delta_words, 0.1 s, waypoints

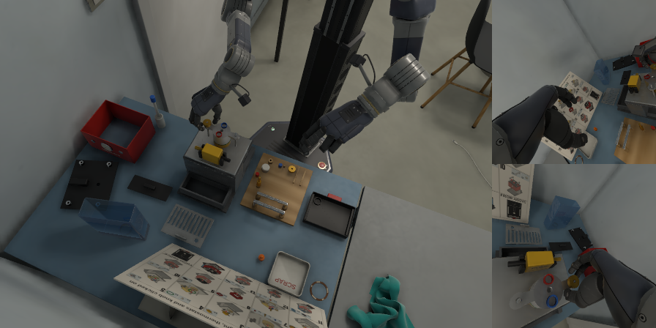R -91 845 608, 1 100 1, -91 1 -42, 29, tips 15 24 125, 24 69 126, 6 68 125, -10 42 57, -22 41 52. L 197 655 415, -23 97 -12, 85 26 45, 64, tips 15 -7 125, 24 -86 126, 7 -86 126, -10 -41 66, -21 -39 59. Base. Camera 1068, 3 88 48, 100 -4 0

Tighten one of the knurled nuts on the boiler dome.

R left 1 away 2 ccw 46 open 1t500501500i500500500m501502500r500499505l501498505 L up 1 away 2 open 1t500500500i500500500m500499500r500500499l500500500 B500500500
